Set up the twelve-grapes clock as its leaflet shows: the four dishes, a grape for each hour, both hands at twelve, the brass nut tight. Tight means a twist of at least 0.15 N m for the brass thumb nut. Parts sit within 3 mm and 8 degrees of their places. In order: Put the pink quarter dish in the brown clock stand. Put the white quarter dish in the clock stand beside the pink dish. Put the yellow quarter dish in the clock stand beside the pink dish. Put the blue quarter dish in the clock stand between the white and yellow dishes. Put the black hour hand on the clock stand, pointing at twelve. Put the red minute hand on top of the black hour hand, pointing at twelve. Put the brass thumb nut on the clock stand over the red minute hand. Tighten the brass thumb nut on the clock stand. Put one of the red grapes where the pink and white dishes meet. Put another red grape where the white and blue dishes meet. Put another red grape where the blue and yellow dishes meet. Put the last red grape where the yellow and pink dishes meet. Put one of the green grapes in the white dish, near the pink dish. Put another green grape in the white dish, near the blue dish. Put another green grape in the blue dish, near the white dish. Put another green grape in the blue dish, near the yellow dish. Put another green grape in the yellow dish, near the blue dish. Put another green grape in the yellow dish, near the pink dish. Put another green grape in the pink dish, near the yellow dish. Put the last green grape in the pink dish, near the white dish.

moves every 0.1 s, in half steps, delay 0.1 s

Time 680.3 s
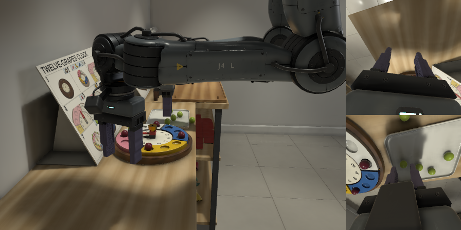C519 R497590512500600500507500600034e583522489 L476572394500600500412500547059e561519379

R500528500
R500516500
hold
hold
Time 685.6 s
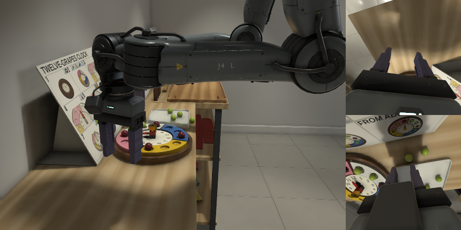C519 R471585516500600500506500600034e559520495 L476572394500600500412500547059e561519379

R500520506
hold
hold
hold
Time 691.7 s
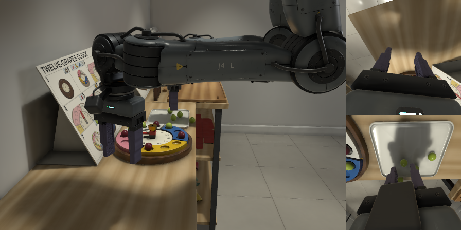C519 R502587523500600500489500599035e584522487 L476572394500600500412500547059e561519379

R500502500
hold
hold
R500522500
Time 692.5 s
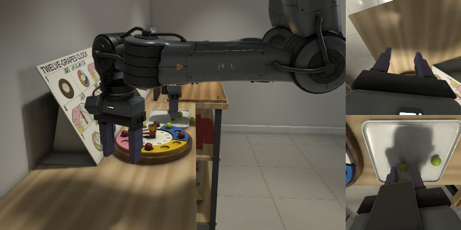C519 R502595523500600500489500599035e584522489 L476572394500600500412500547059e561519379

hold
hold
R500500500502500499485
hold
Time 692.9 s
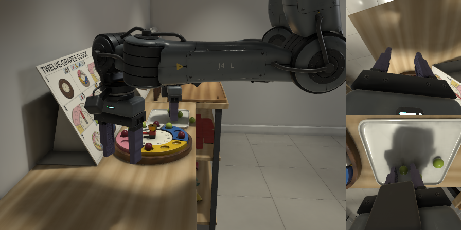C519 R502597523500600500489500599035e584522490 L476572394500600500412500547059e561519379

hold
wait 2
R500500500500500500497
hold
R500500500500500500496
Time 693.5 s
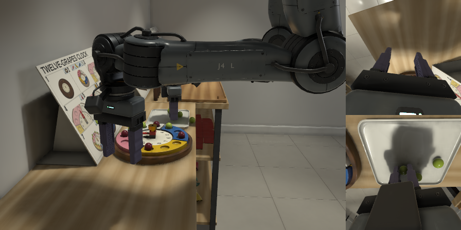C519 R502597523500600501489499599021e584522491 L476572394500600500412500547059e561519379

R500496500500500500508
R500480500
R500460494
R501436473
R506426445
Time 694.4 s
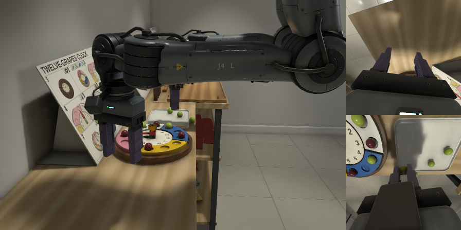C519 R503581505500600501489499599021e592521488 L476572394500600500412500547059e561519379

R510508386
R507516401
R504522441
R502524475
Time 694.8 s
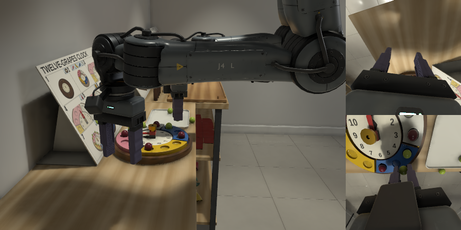C519 R506583480500600500489500599021e595520493 L476572394500600500412500547059e561519379

R500516494
hold
hold
hold
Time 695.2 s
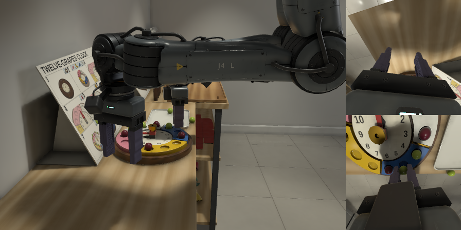C519 R506586477500600500489500599021e594520493 L476572394500600500412500547059e561519379

R500512500
R501522502
R500524503
R498520501
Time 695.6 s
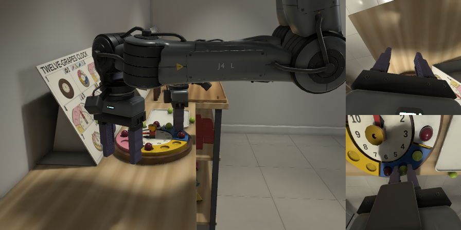C519 R506589477500600500489500599021e594521494 L476572394500600500412500547059e561519379

R500510500
hold
hold
R500500500
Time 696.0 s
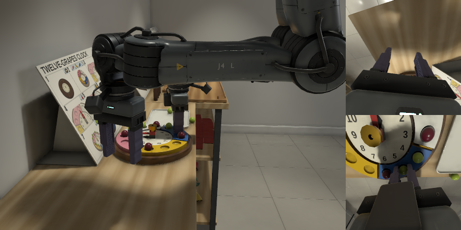C519 R506591477500600500489500599021e594521494 L476572394500600500412500547059e561519379

R499500498500500500514
hold
R500500500
hold
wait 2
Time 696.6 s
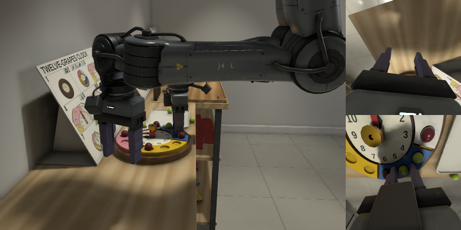C519 R506591477500600500489500599035e594521494 L476572394500600500412500547059e561519379

R498496501
R494472508
R486450520
R463456553
R443474584
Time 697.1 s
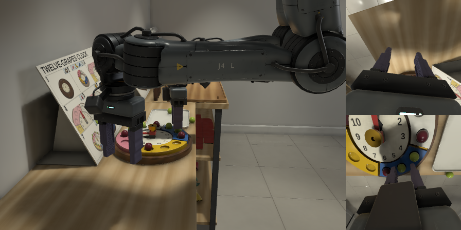C519 R505585479500600500489500599035e594521493 L476572394500600500412500547059e561519379

R432488598
R431496601
R431498601
R430498602
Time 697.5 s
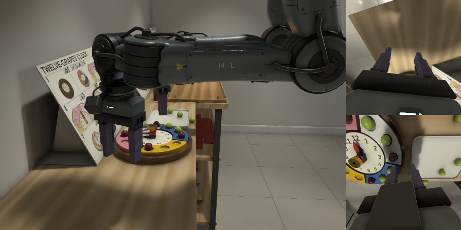C519 R491582499500600499489501599035e581522489 L476572394500600500412500547059e561519379

R430500602
R433502600
R439514589
R450528574
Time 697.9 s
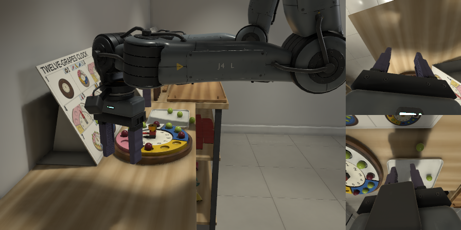C519 R476582522500600499489501599035e562521495 L476572394500600500412500547059e561519379

R473534542
R492530515
R502520499
hold
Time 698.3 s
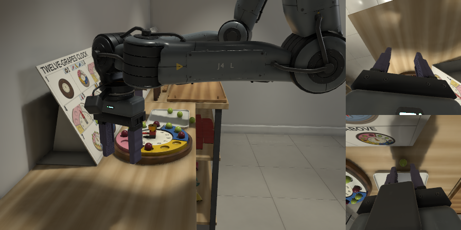C519 R469589532500600499489501599035e552518502 L476572394500600500412500547059e561519379

hold
hold
R498522501
R497542503
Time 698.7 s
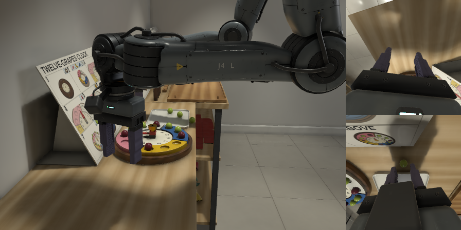C519 R469589532500600500489500599035e552518502 L476572394500600500412500547059e561519379

R498540501
R500528500
R500514500
R500504500
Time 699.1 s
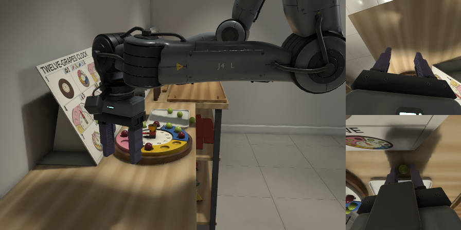C519 R468597532500600500489500599035e550517504 L476572394500600500412500547059e561519379

hold
hold
R500500500500500500485
hold
hold
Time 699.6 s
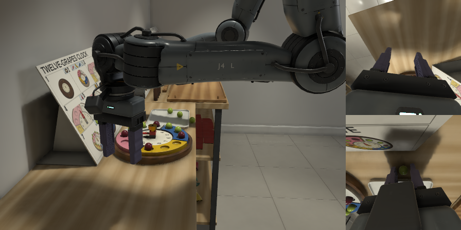C519 R468598532500600500489500599035e550517504 L476572394500600500412500547059e561519379

hold
hold
R500500500500500500497
R500486500
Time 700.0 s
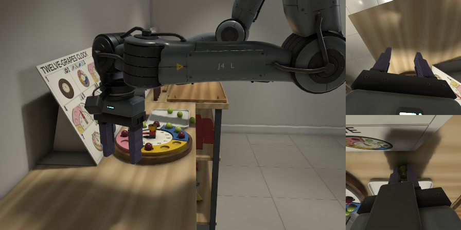C519 R468598532500600500489500599021e550517504 L476572394500600500412500547059e561519379

R500464500
R504438489500500500496
R512414471500500500508
R526422444
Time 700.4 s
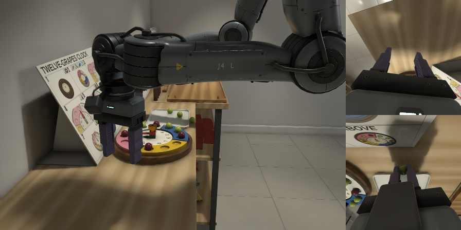C519 R469588530500600500489500599021e553518502 L475572394500600500412500547059e561519379

R542456414
R551484393
R554496385
R554500388
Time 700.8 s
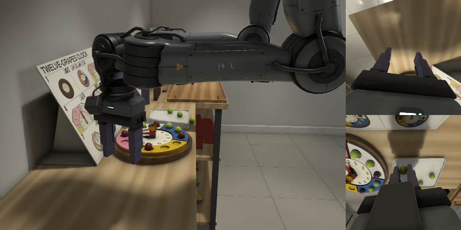C519 R478579511500600500489500599021e565521493 L476572394500600500412500547059e561519379

R554502388
R553502386
R553500386
R552500389
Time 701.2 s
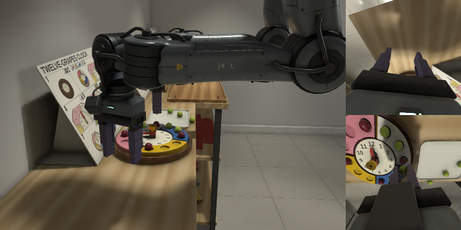C519 R490579486500600500489499599021e579522490 L476572394500600500412500547059e561519379

R552502389
R551508393
R547520401
R535530428
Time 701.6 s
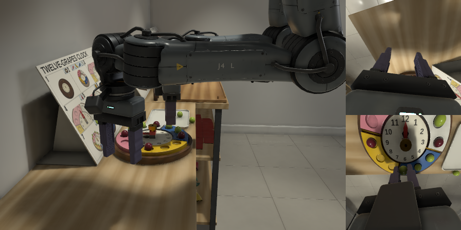C519 R501580462500600500489500599021e586522494 L476572394500600500412500547059e561519379

R516534463
R502528490
R499514498
hold
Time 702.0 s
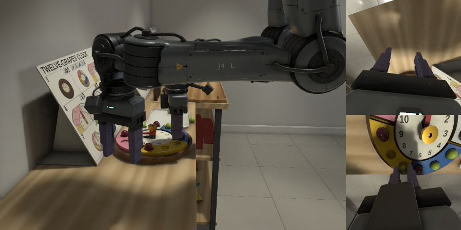C519 R505586455500600500489500599021e585522495 L476572394500600500412500547059e561519379

hold
hold
R500510503
R500520503
R500524500
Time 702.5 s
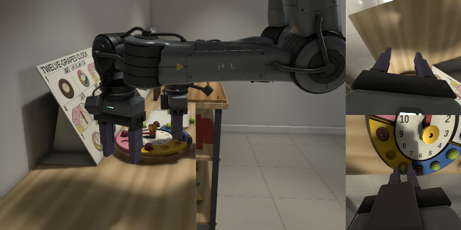C519 R505587455500600500489500599021e586522494 L476572394500600500412500547059e561519379

R500520500
hold
hold
R500500500
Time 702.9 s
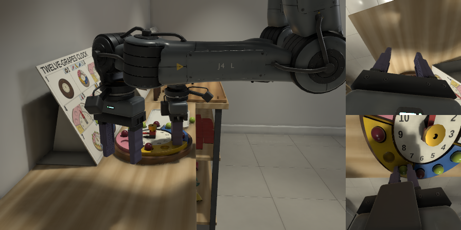C519 R505591455500600500489500599021e585522494 L476572394500600500412500547059e561519379

hold
R500500500500500500514
hold
hold
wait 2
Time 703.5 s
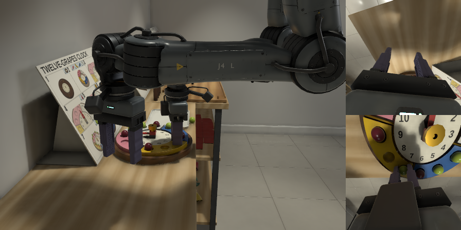C519 R505591455500600500489500599028e585522494 L476572394500600500412500547059e561519379

hold
R498496501
R499472508
R501448520
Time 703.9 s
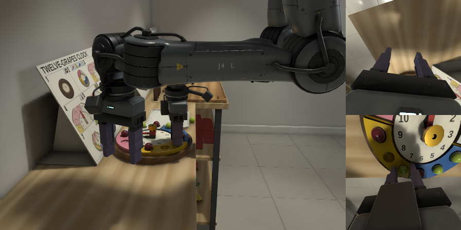C519 R505590455500600500489500599035e585522494 L476572394500600500412500547059e561519379

R504452560
R505470598
R505486617
R507496618
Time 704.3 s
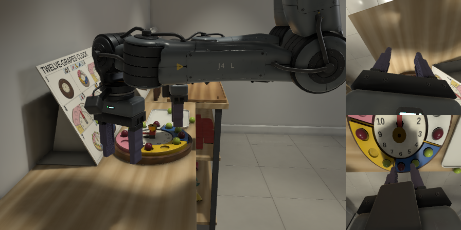C519 R505581471500600500489500599035e592521494 L476572394500600500412500547059e561519379

R506500621
R506500621
R505500622
R504500621
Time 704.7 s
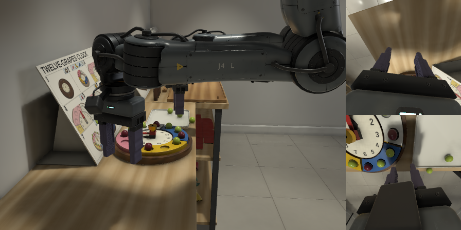C519 R507581498500600499489501599035e597520487 L476572394500600500412500547059e561519379

R504502621
R505504620
R503516605
R502532582
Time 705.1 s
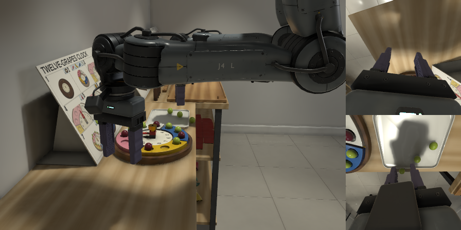C519 R508582524500600499489501599035e590521482 L476572394500600500412500547059e561519379

R501534547
R499528517
R498516501
hold
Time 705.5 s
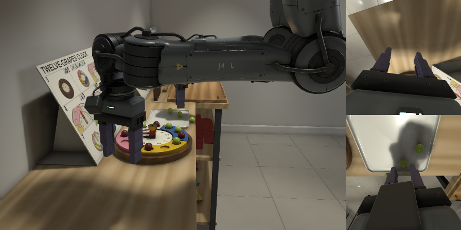C519 R509588532500600500489500599035e585522486 L476572394500600500412500547059e561519379

hold
R500522500
R500542500
R500540500
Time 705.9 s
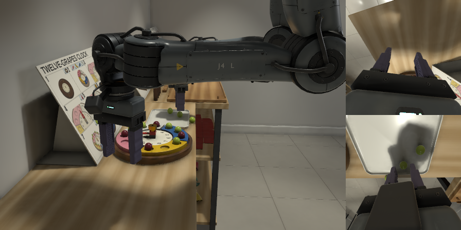C519 R508592532500600500489500599035e585522487 L476572394500600500412500547059e561519379

R500528500
R500514500
R500504500
hold
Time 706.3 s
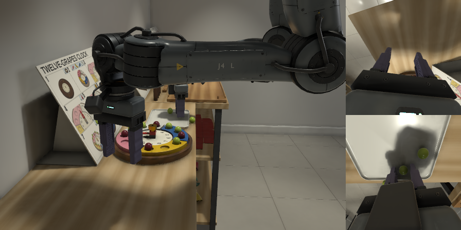C519 R508597532500600500489500599035e585522489 L476572394500600500412500547059e561519379

hold
R500500500500500500485
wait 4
R500500500500500500497
R500488500
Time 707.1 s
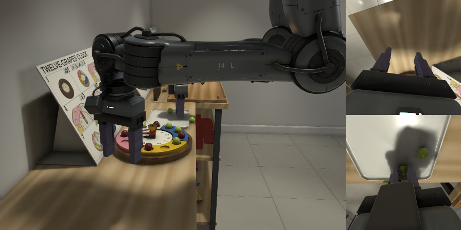C519 R508597532500600500489500599021e585522489 L476572394500600500412500547059e561519379

R502466499
R498444483
R493428458
R488438428
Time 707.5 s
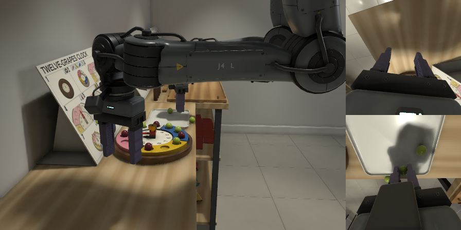C519 R508590531500600500489500599021e586522486 L476572394500600500412500547059e561519379

R485466402
R483490385
R482500381
R482500381
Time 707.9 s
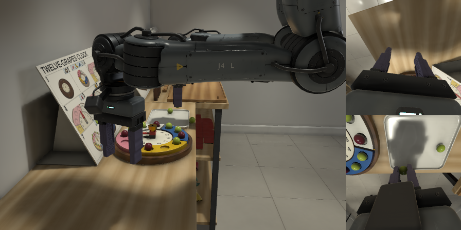C519 R505581511500600500489500599021e592521485 L476572394500600500412500547059e561519379

R482500381
R483502382
R482502381
R482500381
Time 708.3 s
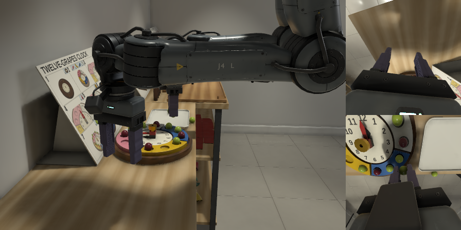C519 R502581485500600501489499599021e592521491 L476572394500600500412500547059e561519379

R481500382
R482504387
R484508392
R488516418
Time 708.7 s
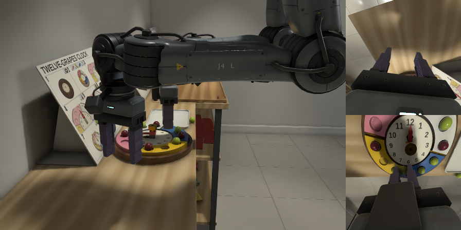C519 R498582459500600501489499599021e582522493 L476572394500600500412500547059e561519379

R492524454
R497522484
R500510497
R500502500
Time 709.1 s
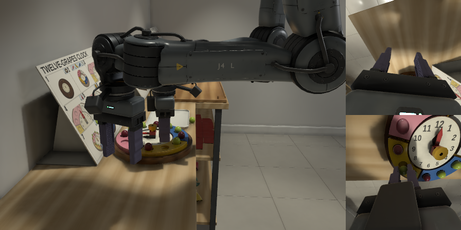C519 R496586447500600500489500599021e575522490 L476572394500600500412500547059e561519379

hold
hold
R500510500
R500522500
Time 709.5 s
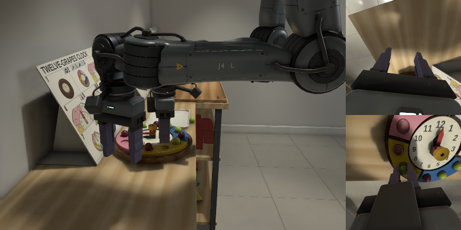C519 R496586447500600500489500599021e576522490 L476572394500600500412500547059e561519379

R501524502
R500520500
R500512500
hold
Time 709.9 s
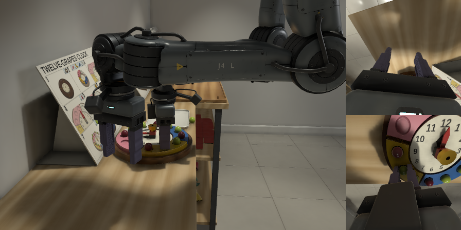C519 R496591447500600500489500599021e575522489 L476572394500600500412500547059e561519379

hold
hold
R501500502500500500514
hold
R500500500
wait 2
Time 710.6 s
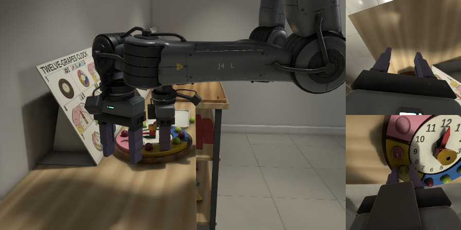C519 R496591447500600500489500599035e575522489 L476572394500600500412500547059e561519379

hold
R502484506
R503458516
R507450544500502500500
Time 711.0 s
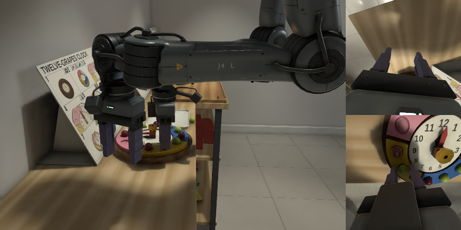C519 R496588448500600500489500599035e576522490 L476572394500600500412500547059e561519379

R515460585500504500500
R523476612502504499500
R525492621502506499500
R521500622500508500500
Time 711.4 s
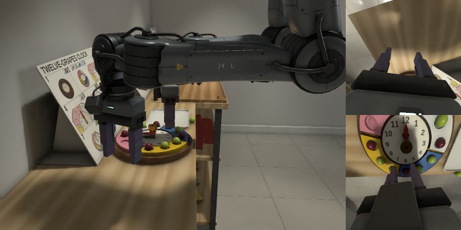C519 R500581468500600500491500600035e585522493 L476572394500600500412500547059e561519380

R518500622500508500500
R512500621502508499500
R506500624502508499500
R499500625501508502500
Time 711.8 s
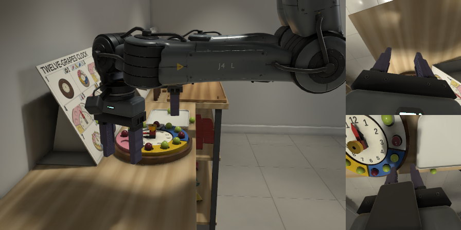C519 R503581495500600500498500600035e593521489 L476572394500600500412500547059e561519379

R493500624501508502500
R486500622502506499500
R482502623502506499500
R481508619500506500500
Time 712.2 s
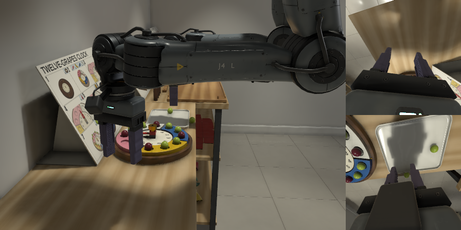C519 R502581522500600500503500600035e586522486 L476572394500600500412500547059e561519379

R485518611501506502500
R488528581
R494534542
R498528513
